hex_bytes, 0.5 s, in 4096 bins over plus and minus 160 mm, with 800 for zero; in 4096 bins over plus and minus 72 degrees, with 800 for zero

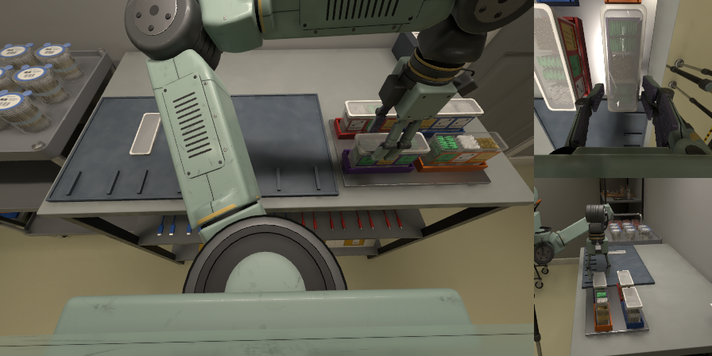R 232 331 283, 0 100 0, 3 0 -100, 60. Base. Head -1 60. Camera 433, 0 87 50, 100 0 0

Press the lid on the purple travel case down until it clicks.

7FF8007938008008007F3800800800800800
